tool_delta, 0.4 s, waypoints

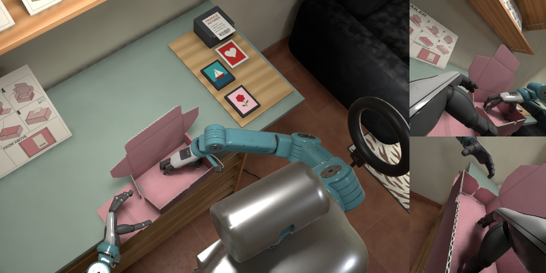R -45 1356 518, -3 100 5, -98 -2 -19, 96, tips 14 -11 123, 21 105 125, 3 107 125. L -172 1268 353, 78 23 58, 57 11 -81, 92, tips 15 6 124, 21 -101 125, 4 -101 125. Base. Camera 2191, 2 90 43, 100 -3 0

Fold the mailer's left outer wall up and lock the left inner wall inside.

R502497512500501500490t502504501i500501500m501500500 L456553444494457554504t500505499i500495499m500494500 B500500500
